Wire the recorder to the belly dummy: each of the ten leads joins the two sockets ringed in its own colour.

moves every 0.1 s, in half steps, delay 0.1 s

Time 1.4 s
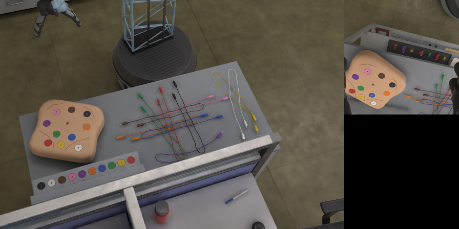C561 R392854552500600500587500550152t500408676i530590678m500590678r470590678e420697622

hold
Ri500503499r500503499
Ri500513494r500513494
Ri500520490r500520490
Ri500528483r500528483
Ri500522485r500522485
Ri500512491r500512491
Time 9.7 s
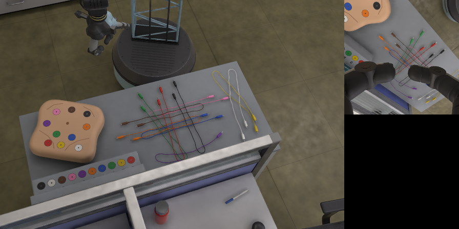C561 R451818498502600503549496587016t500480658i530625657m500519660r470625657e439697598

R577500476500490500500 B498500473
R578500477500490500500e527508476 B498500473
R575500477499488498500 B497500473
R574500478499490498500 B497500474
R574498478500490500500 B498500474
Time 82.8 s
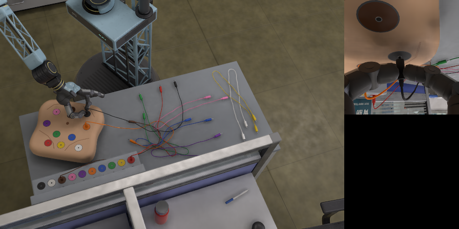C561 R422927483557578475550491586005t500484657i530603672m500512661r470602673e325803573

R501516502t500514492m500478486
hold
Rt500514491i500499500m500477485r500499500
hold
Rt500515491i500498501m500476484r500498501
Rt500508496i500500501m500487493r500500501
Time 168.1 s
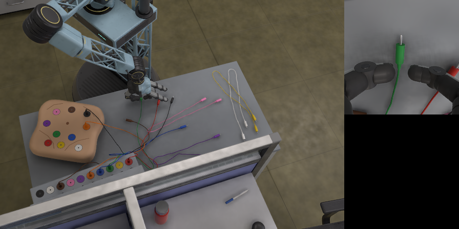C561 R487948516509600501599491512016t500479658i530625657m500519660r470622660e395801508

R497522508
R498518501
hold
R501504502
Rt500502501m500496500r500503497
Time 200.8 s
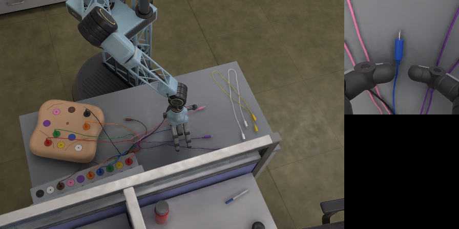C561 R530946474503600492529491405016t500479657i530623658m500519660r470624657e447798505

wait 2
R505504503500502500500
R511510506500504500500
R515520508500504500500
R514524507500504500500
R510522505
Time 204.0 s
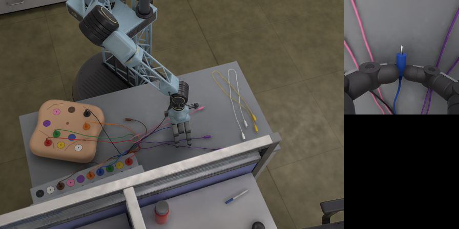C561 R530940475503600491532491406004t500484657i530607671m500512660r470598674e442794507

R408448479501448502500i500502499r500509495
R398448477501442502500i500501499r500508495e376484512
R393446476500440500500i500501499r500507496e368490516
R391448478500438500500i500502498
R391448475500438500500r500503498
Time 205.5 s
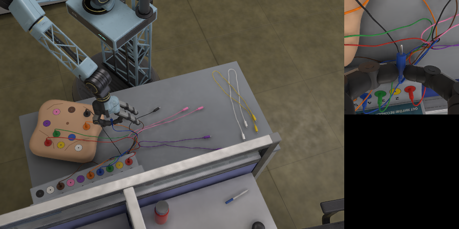C561 R452906457519596478595488529005t500484658i530612667m500512661r470611667e360784540

R422496486474462485500e384564568
R422498486476464484500e379588568
R427500486477464483500e387598568
R429502485479466481500e400602565
R432502485480468480500e412610560
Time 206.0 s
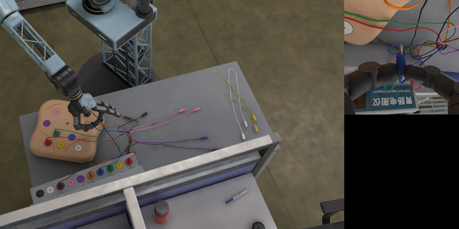C561 R435905453538587469580486559005t500484658i530612667m500512661r470611667e337800553

R434502488482468479500e421620555
R434504488483468480500e432626550
R436504487485468479500e446626541
R439506484486466478500e464618523
R446510486487466479500e480602507
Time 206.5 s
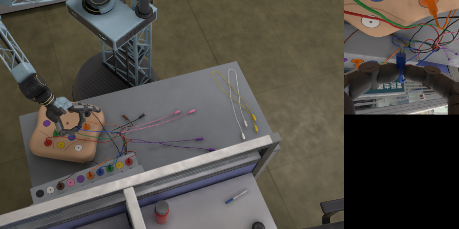C561 R417905449564572472554484583005t500484658i530612667m500512661r470611667e316835567

R485526489493476485500e492588491
R522544492496490493500
R531562497
R511568501
R495558504
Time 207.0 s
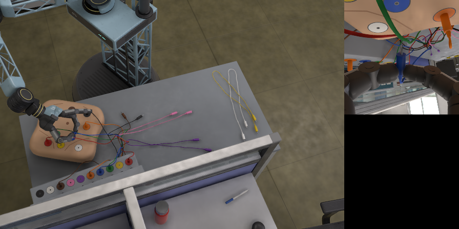C561 R416913447573565479540484590005t500484658i530612667m500512661r470611667e315850565

R493544504
R497524503
Ri500502499m500494497r500502499
hold
Ri500503498r500503498
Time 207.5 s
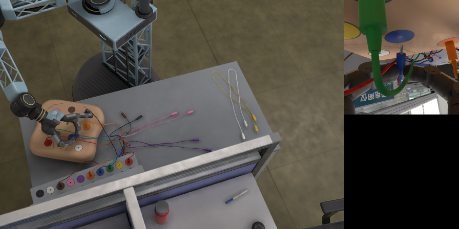C561 R415923448573565478541484590005t500484658i530613666m500512661r470613666e315855565

R500500500
hold
R497502500
R493508501
R490512501
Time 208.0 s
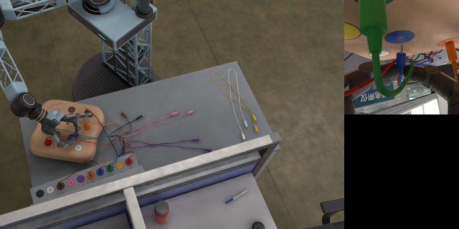C561 R414924448573565478541484590005t500484658i530615665m500512661r470615665e315855565

R491512502
R494508502
hold
hold
R495500504498500501500
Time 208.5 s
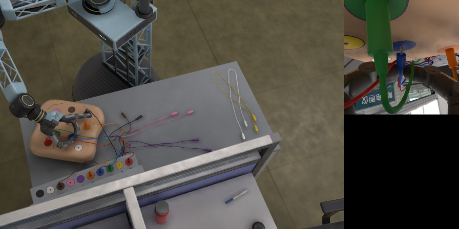C561 R413925448573565478541484590005t500484658i530615665m500512661r470615665e315856566

R492498507
R487496509498500504500
R485494510498498507500i500499501r500499501
R484494512499498511500
R482494513500498516500i500497502m500493497r500497502
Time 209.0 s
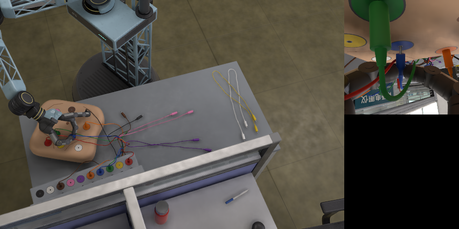C561 R411924450570568478540488591005t500483658i530615665m500512661r470615665e314852568

R484496512503498519500t500505497i500496502m500492496r500497502
R487498509506498519500i500496503r500496503
Rt500506497i500493504m500491495r500494504
R497500503502500506500i500492505m500490495r500493504
Rt500507496i500492505m500490494r500494504
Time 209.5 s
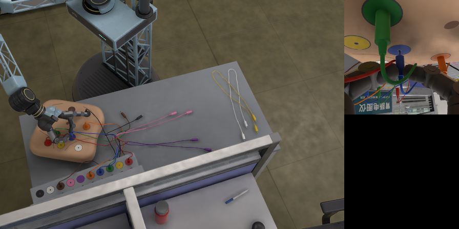C561 R408924452562576480541490591005t500484658i530608669m500512661r470609669e316841566

Ri500492504m500489494r500494504
Ri500493503r500493503
Ri500495502r500496502
Ri500496502r500498501
Rt500509495i500499500m500486492r500498501
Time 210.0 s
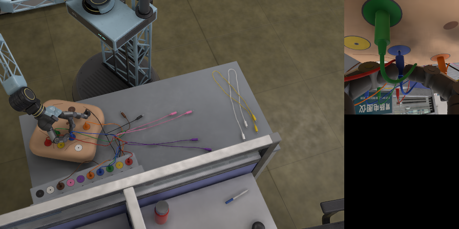C561 R408924452562576480541490591005t500484658i530597675m500512661r470600674e316840566

R498500501501500504500t500510494i500504498m500485491r500500499
R498502501501498507500i500507497m500484490r500504498
R500506503t500511494i500508496m500483490r500506496
R498510501i500506497r500506497
Rt500507496i500509495m500489493r500508495
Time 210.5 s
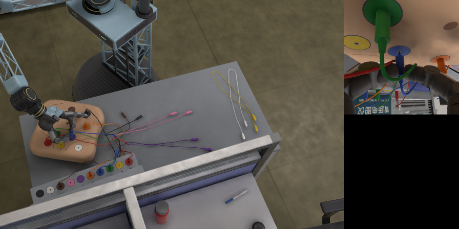C561 R407925452559578481540491591005t500484658i530604672m500512661r470604672e317838565

Rt500501498i500514491m500499497r500514491
Rt500497499i500517488m500505499r500516489
Ri500514489m500506499r500514489
Rt500497500
Rr500503497
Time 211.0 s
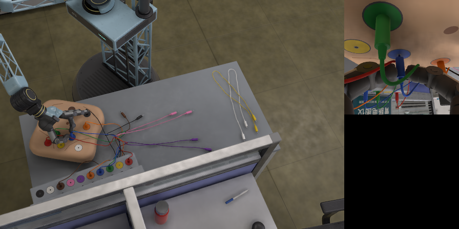C561 R407925452559578481540491591012t500481658i530623658m500517660r470621660e317839565

Rm500501500r500503497
R500500500r500503497
R507504496
R510506494t500502500m500498500r500505496e505504488
R509506495t500505500m500496500e502508493
R504502499m500496500e502502496
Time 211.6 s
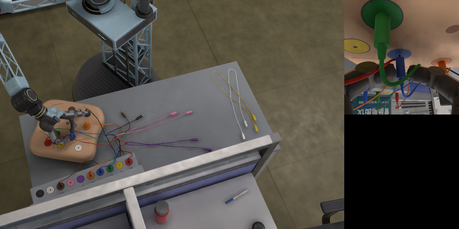C561 R409926451559578481540491591012t500481657i530623658m500517660r470620661e317839563

Rt500504500m500499500
Rt500503498i500501499m500494497r500501499
Rt500510494i500498502m500483490r500498502
Rt500516490i500494505m500473483r500494505
Rt500518489i500491507m500473482r500492507
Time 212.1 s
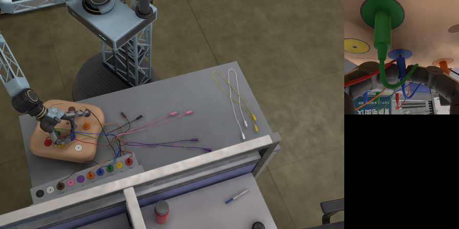C561 R409926451559578481540491591007t500484658i530622659m500514659r470622660e317839563

Rt500518488i500491507m500473482r500491507
R500504503t500519488i500494505r500493505
R500508503i500497502r500495504
R500514503
R500520503i500498501r500497502
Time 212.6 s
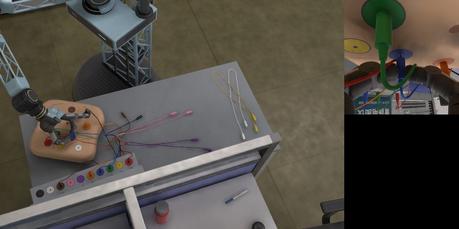C561 R409926451559578481540492591005t500484658i530609669m500513659r470610669e317839563

R500522503i500497502
R501524502
Ri500495503
R503522503
hold
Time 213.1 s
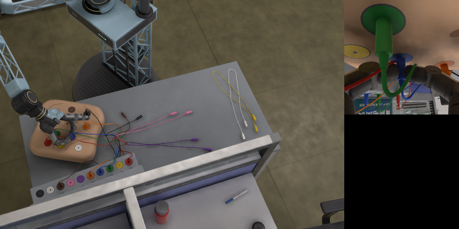C561 R408928451560578482541490591006t500484658i530610669m500513659r470605672e317840562

Ri500494504
R503518503
R503514503
R503508503i500497502m500473482r500504498
R503504503t500512492i500502499m500481488r500505496e497506505
R503500503t500502497i500506495m500495497r500513490
Rt500496500i500514489m500505501r500511492
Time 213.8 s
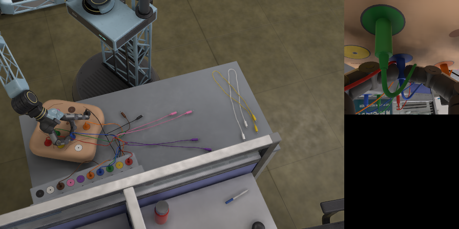C561 R408928451560578482541489591006t500484658i530610669m500513659r470608670e317841563

Rt500495500i500515488m500507501r500513490
R502500499t500495500i500512490m500507501r500509492
R502500499498500501500i500504496m500504500
Rt500499500m500501500r500503497
Rm500499500
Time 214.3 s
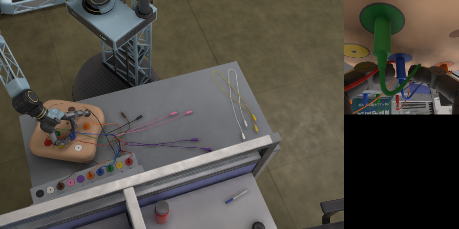C561 R409928451559578481541491591018t500479658i530624658m500519660r470624658e317840563

R498496501i500503497
R493486504i500503497
R487472503
R480450496495500504500
R477434486489500509500i500503497
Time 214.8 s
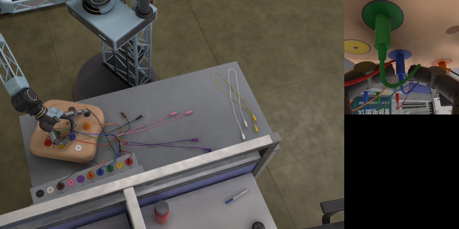C561 R407924452559579481541492591017t500479658i530621661m500518660r470625657e317837565

R476422476486500515500
R476424473486500515500
R482442476488500510500i500503497
R490462485492500507500e504480505
R495484494i500503497e501494502
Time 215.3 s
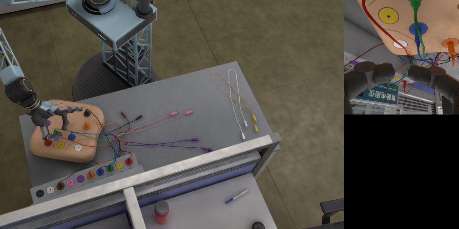C561 R402908446551581473541505591017t500479658i530619662m500518660r470625657e319824567

Ri500503497
Ri500503497
R500500500i500503497
R504500502
R515500508503502503500i500505496
R531500518507504508500i500506495e518460487
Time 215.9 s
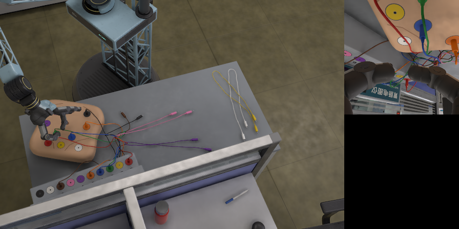C561 R402906446550582472541507591017t500479658i530615665m500518660r470625657e319822567

R554498532512508516500e534434476
R573500545518510521500i500505496
R585498553522510526500i500505496
R590498555526510527500i500505496
R592500555528512529500i500503497e606396430
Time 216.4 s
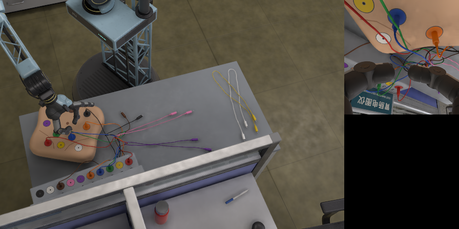C561 R417906456534592480547502588017t500479658i530622660m500518660r470625657e335798557

R595500558529512528500e610416426
R600502561529514528500e612432425
R606508565528514523500
R610518566525516520500
R609534565519518513500
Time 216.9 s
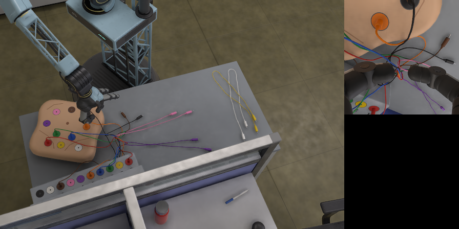C561 R442907472510599500558494581017t500479658i530624657m500518660r470625657e363782539

R603550564511518506500
R583570553504518502500e562514444
R561586540503518500500
R543594526502516499500
R531590521500512497500
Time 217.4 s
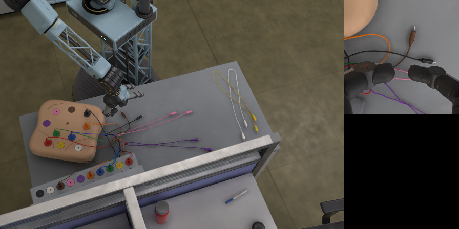C561 R463924486506600507571491570017t500479658i530624657m500518660r470625657e381785525

R523586514499510498500
R518582511499510498500e529542457
R511566506500508500500e519536467
R504544505500506500500e511526480
R500520500499504498500
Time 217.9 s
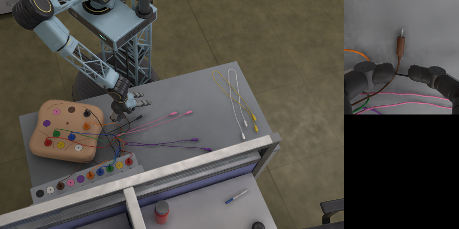C561 R468944489506600506577491563017t500479658i530624657m500518660r470625657e388794515

R500508500
hold
hold
hold
hold
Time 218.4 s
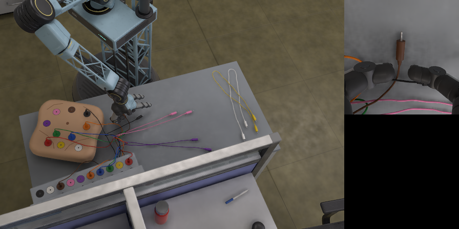C561 R468946489507600505578491562017t500479658i530624657m500518660r470625657e388794515

R494504505500502500500
R491510511
R490518513500504500500
R492522512
R494522508
R498516504
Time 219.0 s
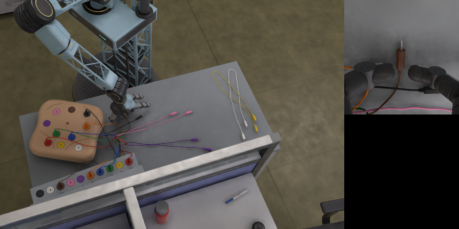C561 R466950491507600505579491561017t500479658i530624657m500518660r470625657e388795514

R500508500
hold
R500504500t500500501
Rt500502501m500497500
Rt500504501m500495500
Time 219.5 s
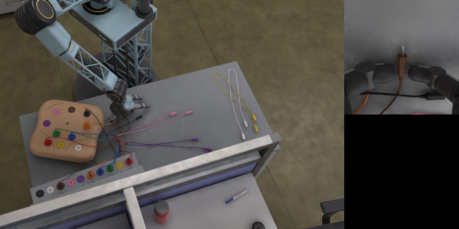C561 R466951491507600505579491560015t500480657i530624657m500518660r470625657e388796514

R501504502500500500500m500495500
Rt500503501m500495500
Rt500499501m500500499
Rt500500499i500498502m500495498r500498502
Rt500503498i500493506m500491495r500494505
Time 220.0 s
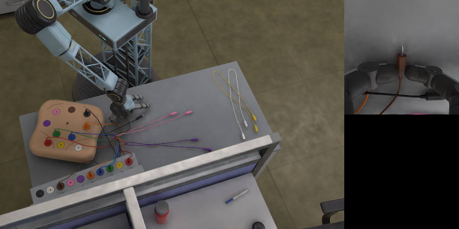C561 R466951491507600505579492560008t500483657i530624657m500514660r470624657e389796514

Rt500506497m500487493r500493506
Ri500492506r500492506
Rt500507498i500492506m500488494r500492506
Ri500492506r500492506
Ri500492505r500492505
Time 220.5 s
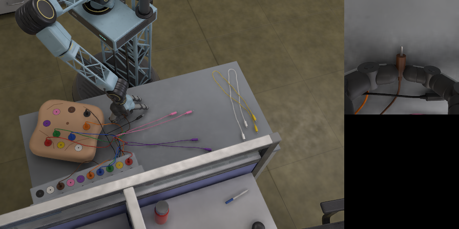C561 R466951491507600505579491560005t500484656i530613667m500512659r470613666e389796514

Ri500492505r500492505
R501496507t500509496i500492505m500484491r500492505
R499488517t500510495i500492505m500483490r500492505
R498482531500510500500t500511495i500492505m500482490r500492505
R495478544500530500500t500510495i500495502m500484491r500493504
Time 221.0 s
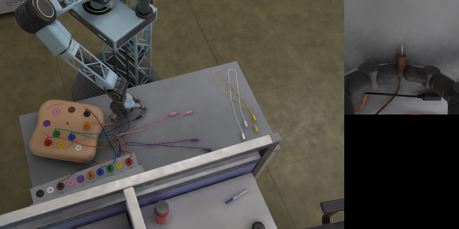C561 R466950493507600505580491560004t500484657i530602673m500511659r470602673e389795514

R496476551500548500500e522446526
R496474554500560500500
R496464548500558500500i500498501r500499500
R496446541503544500500
R497426527503526500500
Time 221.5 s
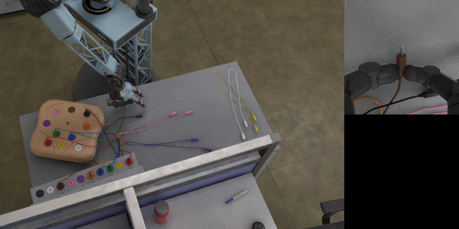C561 R465941506508600501598492518004t500484657i530597675m500512660r470597676e396776525

R493410514e471444570
R489402499500500500500e467442578
R477402491500488500500e477438586
R460410484502478499500e484438585
R439426479503472500500e480452578
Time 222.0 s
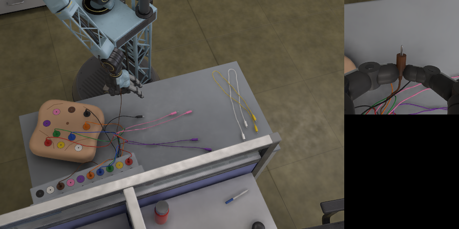C561 R460917506508600501598492520004t500484657i530597676m500512660r470597675e391760545

R421442473503468500500e469468569
R404464469502466499500e445494553
R396478468500466500500e426512540
R422490477500476500500
R465496490
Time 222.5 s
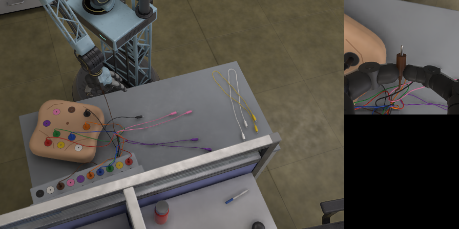C561 R438908500508600504589491545004t500484657i530596676m500512660r470597675e377758558

hold
R502500499
hold
hold
R476500494496492498500e495494512
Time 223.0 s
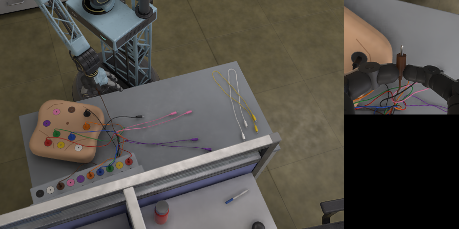C561 R438908499508600504589491546004t500484657i530596676m500512660r470597675e377758558

R437500483490482495500e463502534
R409500478485476492500e431514552
R411502479481478487500e413524562
R426502482477480483500e411530566
R436502484476482481500e407538570
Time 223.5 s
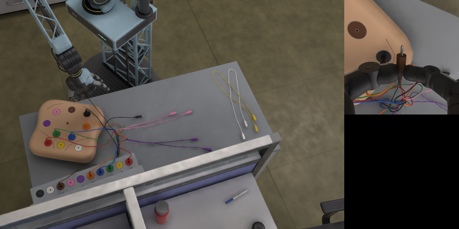C561 R420908494517598493578491562004t500484657i530596676m500512660r470597675e361762570

R436502484476484481500
R444504485477486480500
R454506487480486480500
R458506488480488480500
R460506487479488479500
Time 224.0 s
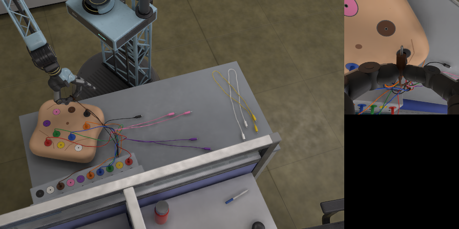C561 R407909490535591479567491573004t500484657i530596676m500512660r470597675e335779586

R475514487478488477500e412606557
R500528484478486474500e424612534
R518536482479484473500e435616516
R525540483481486474500e446616505
R527538485483488477500e450616506
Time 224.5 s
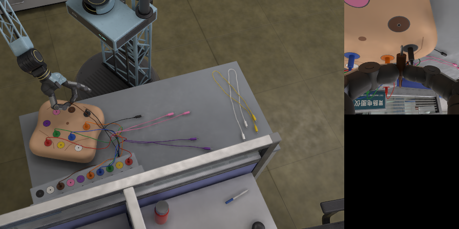C561 R407916485557576470556491583004t500484657i530596676m500512660r470597675e316808594

R526536488486488481500e457614505
R515536493491492487500e471588504
R504530499e484552503
R503518503e494522500
R501506502500500500500e500504497
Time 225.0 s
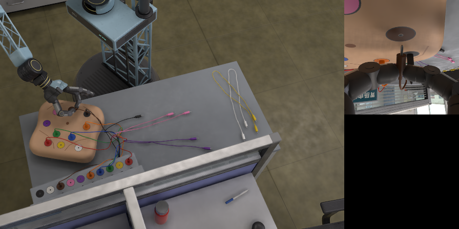C561 R411923484566568469550491586004t500484657i530596676m500512660r470597675e310827594

R500500500
hold
R499500498
R494506500
R491512502
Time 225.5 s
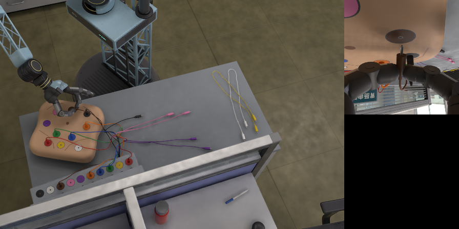C561 R411924484566568469550491586004t500484657i530596676m500512660r470597675e310827594

R488512505
R491508505
R494504502
hold
hold
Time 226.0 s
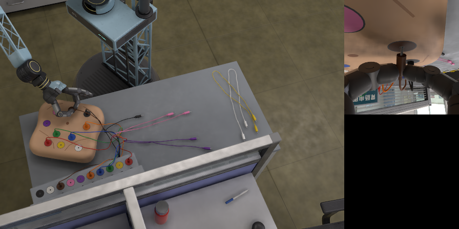C561 R409926484566568469550491586004t500484657i530596676m500512660r470597675e309828596

R495500504
R492498507m500485492
R489494509501500502500t500509495i500499500m500486493r500499500
R485494510503500503500t500508496m500488494r500498501
R484494512505500509500i500499500
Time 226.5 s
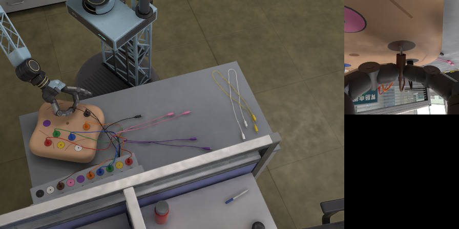C561 R408925485566569469550491586004t500484657i530596676m500512660r470596676e309828597

R483494514506498510500t500508495m500489494
R485496513509498513500
R488498510508498512500
R494500505505500509500m500490494
Rt500507495i500499500
